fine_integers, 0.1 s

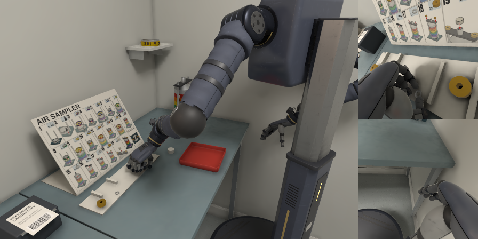R 150 -201 -13, -7 37 -93, 100 -3 -8, 96, tips 15 -12 123, 21 106 124, 4 106 125, -13 107 122, -28 104 102. L 321 470 1, 0 1 -100, -22 -98 -1, 8, tips 17 -31 106, 18 -64 107, 6 -43 74, -10 -40 67, -22 -39 60. Camera -404 827 572, 73 -56 -40, -61 -79 -1
14972,-20129,-1286,-20228,-19411,-3028,9600,1495,-1206,12306,2111,10570,12422,395,10637,12531,-1254,10673,12161,-2815,10438,10221,32051,47000,126,-31148,3430,-61,786,1715,-3056,10612,1771,-6357,10728,624,-4327,7412,-985,-4016,6652,-2172,-3866,5960

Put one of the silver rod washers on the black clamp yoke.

14993,-20120,-1277,-20229,-19409,-3023,9600,1492,-1200,12307,2113,10562,12425,393,10631,12533,-1256,10666,12164,-2816,10434,10224,32005,46955,-77,-31166,3436,-22,503,1715,-3127,10620,1760,-5940,10733,618,-4343,7505,-986,-4020,6680,-2155,-3859,5955
